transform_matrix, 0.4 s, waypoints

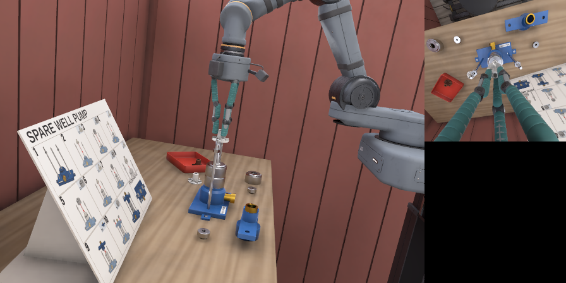R 550 55 220, 0 0 -100, -50 87 0, 17. Base. Camera 461 1018 410, 11 -97 -23, -98 -14 13
matrix: -0.866 -0.500 -0.002 0.550 -0.500 0.866 0.000 0.055 0.002 0.001 -1.000 0.220; gripper: 0.017
base: 0.000 0.000 0.000

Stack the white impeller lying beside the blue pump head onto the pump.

matrix: -0.866 -0.500 -0.002 0.551 -0.500 0.866 0.000 0.054 0.002 0.001 -1.000 0.189; gripper: 0.013
